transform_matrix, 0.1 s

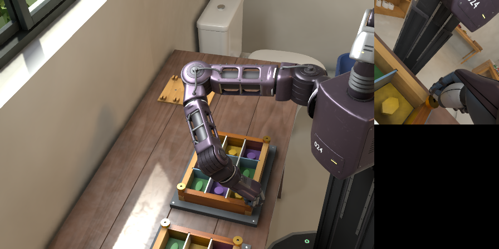R 304 -75 75, -1 0 -100, -79 61 1, 0, tips 26 54 96, 23 58 108, 6 55 105, -8 33 55, -18 33 50. Base. Camera 737 564 1076, -28 -69 -67, -89 44 -7
matrix: -0.608 -0.794 -0.011 0.304 -0.794 0.608 -0.003 -0.075 0.009 0.006 -1.000 0.075; gripper: 0.000; thumb: 0.026 0.054 0.096; index: 0.023 0.058 0.108; middle: 0.006 0.055 0.105; ring: -0.008 0.033 0.055; little: -0.018 0.033 0.050
base: 0.000 0.000 0.000

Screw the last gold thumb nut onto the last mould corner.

matrix: -0.754 -0.656 0.001 0.314 -0.656 0.754 0.005 -0.072 -0.004 0.003 -1.000 0.077; thumb: 0.013 0.036 0.104; index: 0.019 0.043 0.105; middle: 0.005 0.055 0.104
